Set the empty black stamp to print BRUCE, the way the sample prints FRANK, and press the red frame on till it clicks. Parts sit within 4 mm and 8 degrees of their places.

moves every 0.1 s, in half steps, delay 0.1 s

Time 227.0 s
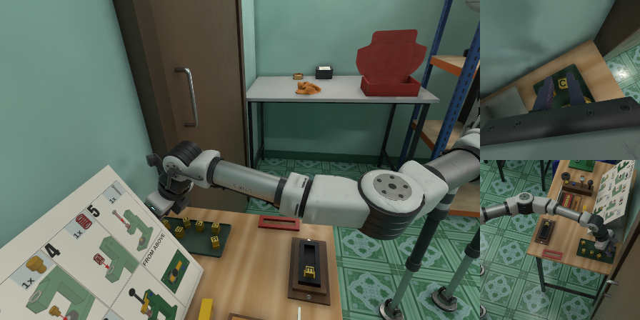C530 R442615372454585525548500588024e555571329

R502524500
R502518500
R500510500
R498504500
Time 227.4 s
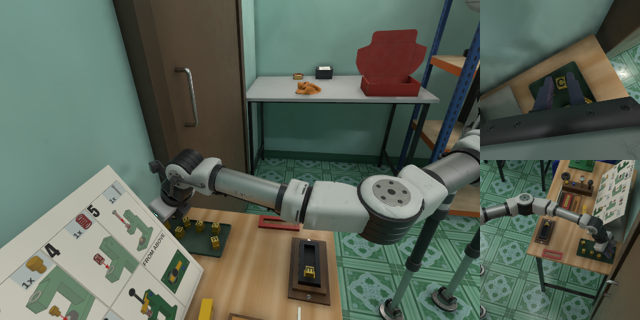C530 R442618372454585525548500588024e555573329

hold
R500500500
R500500500500500500476
hold
R500500500
hold
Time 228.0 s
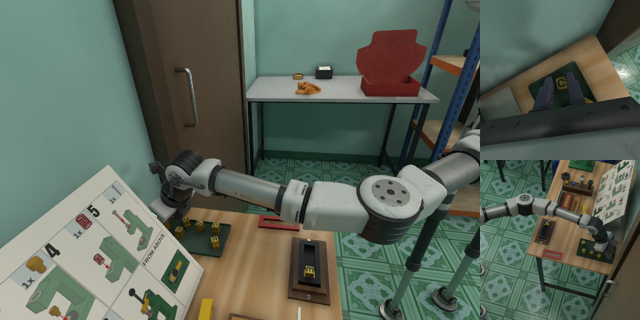C530 R442619372454585525548500588018e555573329

hold
hold
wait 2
R502476500
R506450498500502500500
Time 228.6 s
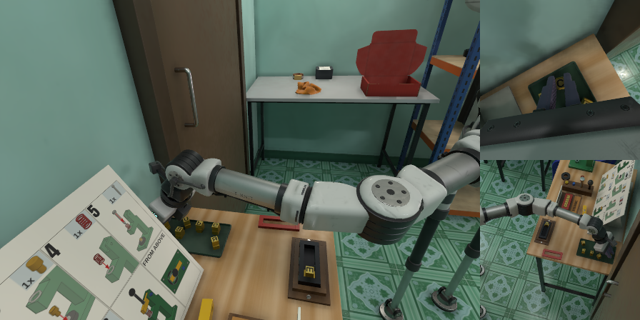C530 R442618372454585525548500588015e555573329

R525426489492514500500
R549424480480530497500
R571442474470550494500
R584470470462566490500
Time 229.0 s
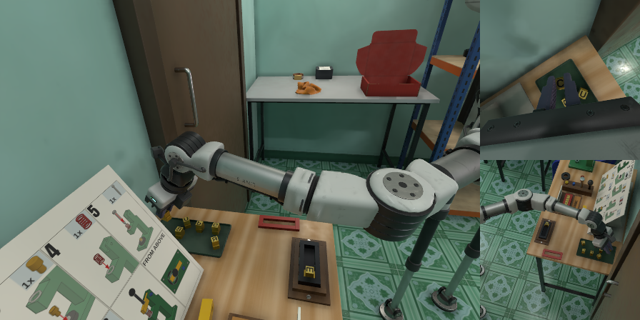C530 R451604369460589523563509577015e557565323

R586494468461576488500
R582502468463578486500
R582504468469580484500e517490477
R582504468473582483500
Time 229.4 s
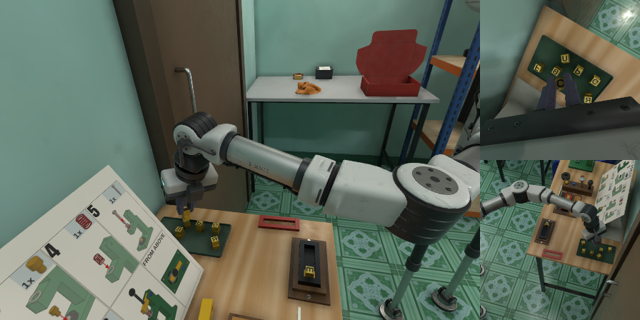C530 R465603364476596517591516538015e561560317

R582504470477584481500
R580502470479584481500
R582502468485586479500
R582502468489586477500
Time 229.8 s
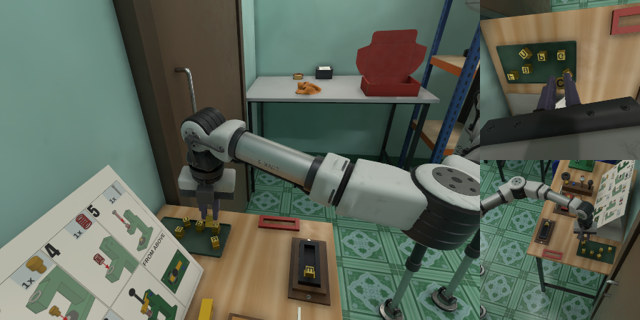C530 R483603357499600509596504474015e564558313

R582502468493584474500e513476485
R580500470495584474500e515444487
R582500470501584472500e523428485
R582500470506584470500e520432491
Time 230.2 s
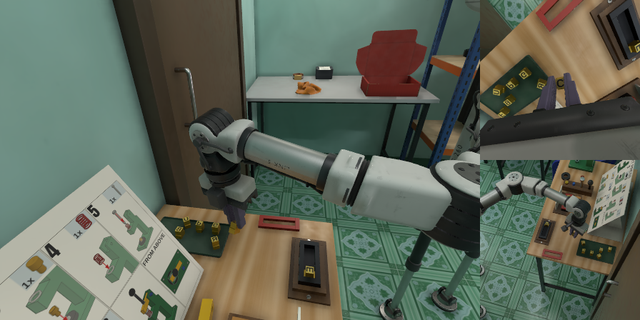C530 R499603351519598501566488425015e568550309

R582500470510582468500e520444493
R580498468514580467500e518456493
R584498466518578465500e520462491
R588500464522576465500e525480481
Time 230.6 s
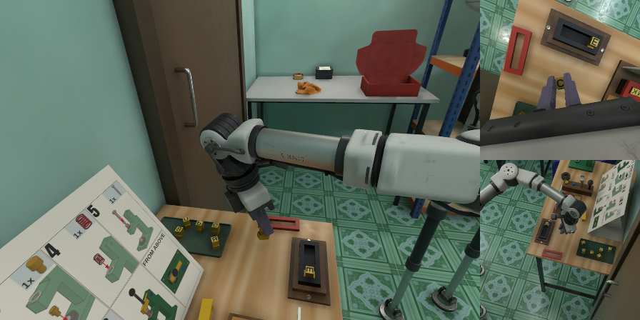C530 R513603346537593495521486403015e573540307

R592508463520562469500
R586518466515544477500
R561532477509524486500
R531536490504510494500
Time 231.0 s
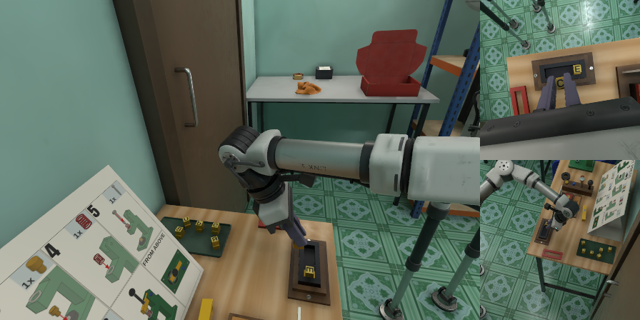C530 R532606338550586489480499402015e579541301

R510526497
R502510498
hold
hold
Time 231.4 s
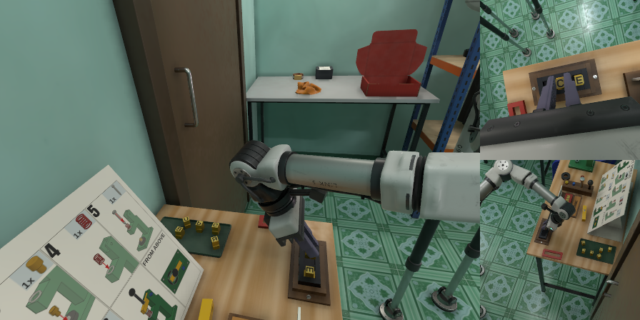C530 R533609338551585489479500402015e580543300

hold
R500504498
R500508496
R500512496
R498512498
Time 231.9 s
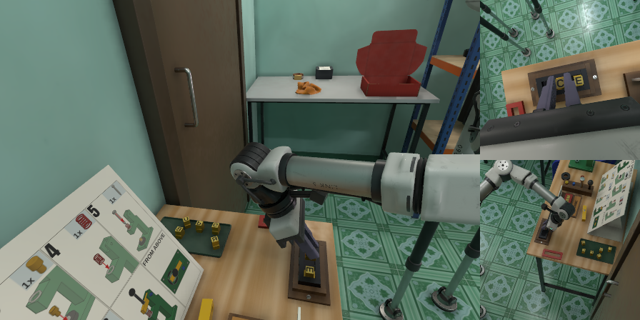C530 R533611338551585489479500402015e580544300

R500510500
R500510500
R500512500
R500512500
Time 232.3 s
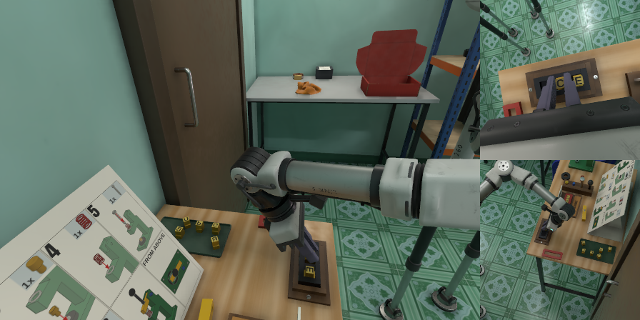C530 R533613337551585489479500402015e580545299

R500512500
R500512500
R500512500
R500510500
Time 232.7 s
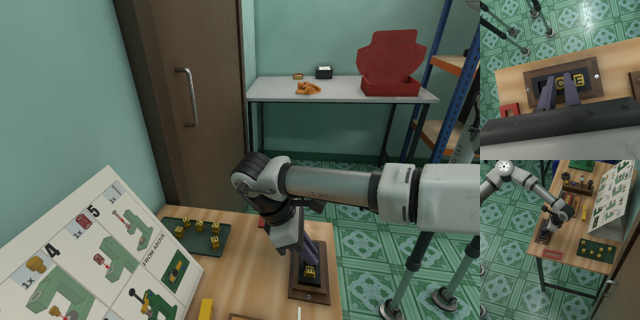C530 R533616338551585489479500402015e579546299

hold
hold
R500500500
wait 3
R500500500500500500510
R500500500500500500508
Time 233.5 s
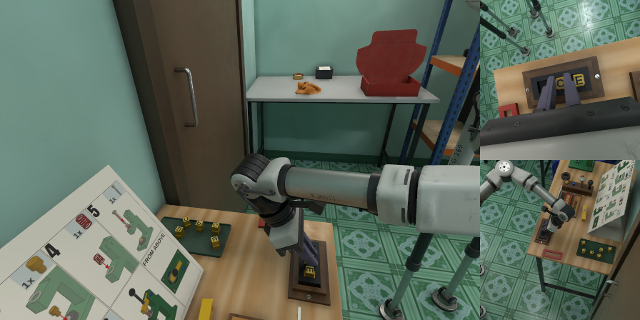C530 R533615338551585489479500402016e579547299

hold
hold
R500492500
R500472502500498500503e502464508
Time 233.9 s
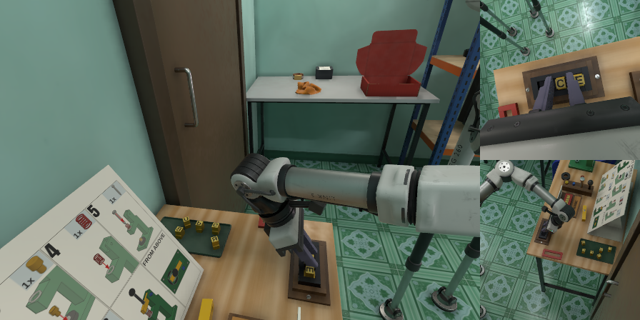C530 R533615338551585489479500402023e579546299

R490452505494490504500e501440516
R469440516483472515500e493432528
R449444527473454525500
R442464529466440532500e487464527
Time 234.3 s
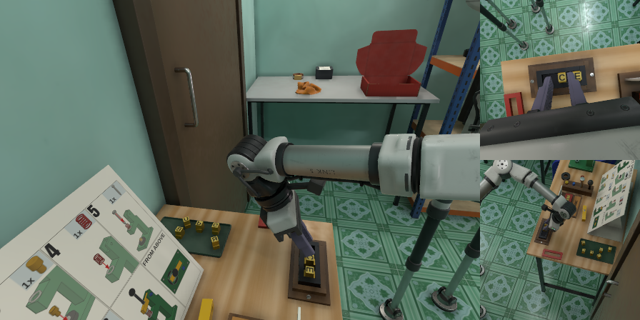C530 R526604341544589488502485401026e578535304

R443484527466432536500e487476523
R447498525468428538500
R447500525472428539500
R449500525476426539500e489494513
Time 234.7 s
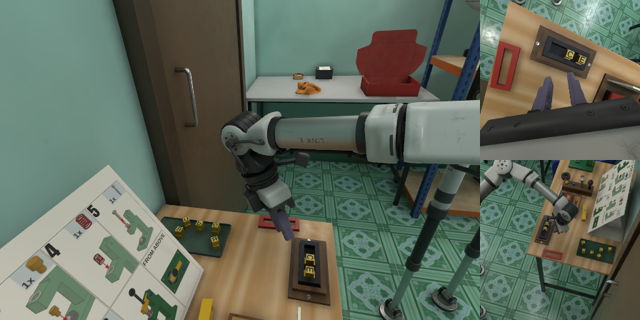C530 R515603346526595484553472420026e576529309

R447500523478424539500e490514503
R449502523482424541500e488520501
R449502523486424541500e488520503
R449500523490424542500e490508507
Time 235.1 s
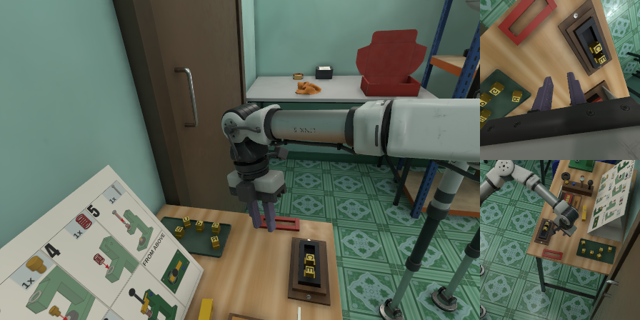C530 R506603350510598482588483456026e573532310

R447500523494424542500e489498513
R447500525496424544500e489496513
R449500525500424544500e486516507
R449500523504424544500e486518507
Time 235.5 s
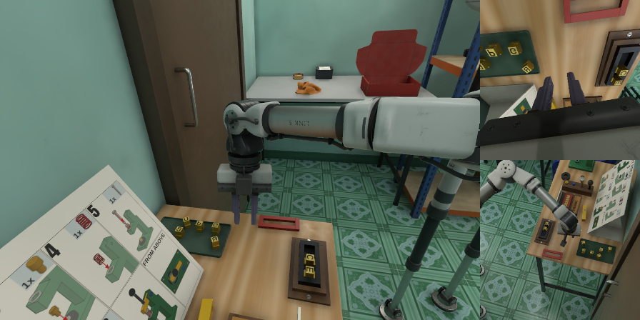C530 R494603355489597478598514514026e571533312

R449498523508426544500e487510511
R449498525512426545500
R449498525516426547500
R447498523518428547500
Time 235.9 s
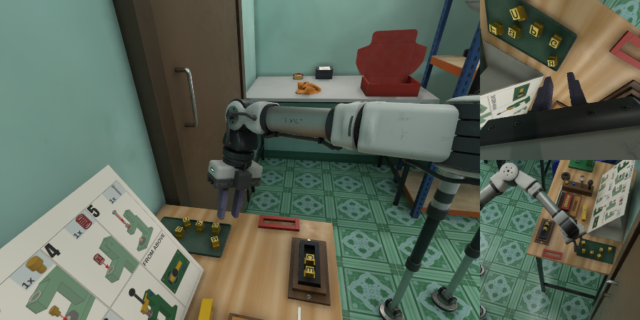C530 R483603360471592475570538560026e568535315

R449496523522430547500
R449496523526430547500
R449498525530432548500
R449498523532434548500
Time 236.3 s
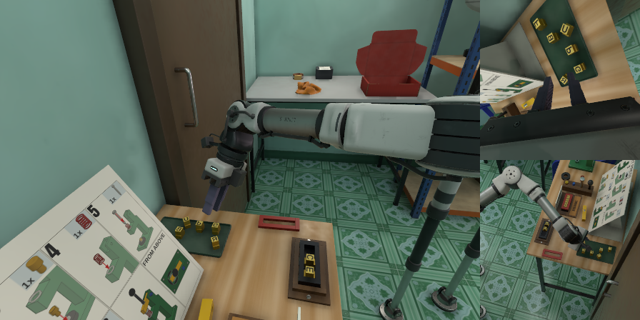C530 R474602364456586473527541587026e564537319

R449498525536436548500
R445500525540438548500
R442512529540442548500
R442532529536450542500
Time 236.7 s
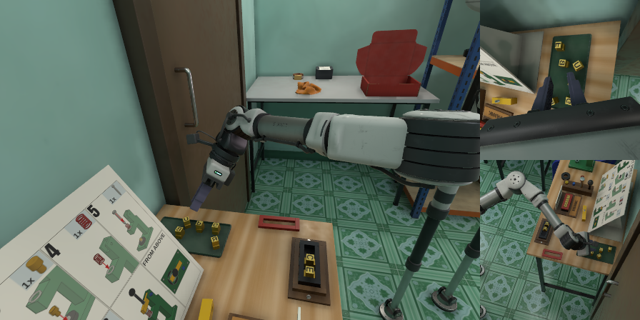C530 R462603370439574471471514595026e560543322

R453548526528462533500
R471552515517480519500e483536519
R490542503508492508500
R498522498
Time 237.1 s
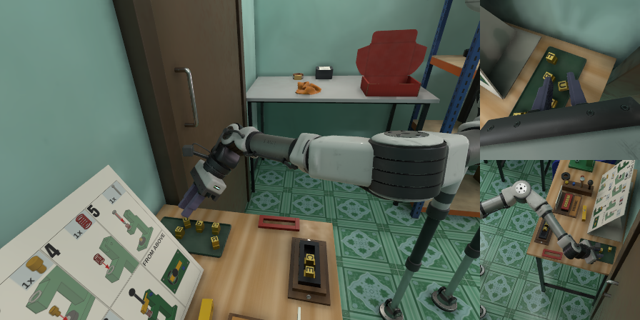C530 R456612373435570470458500591026e556551327

hold
hold
hold
R502506500
R502512500
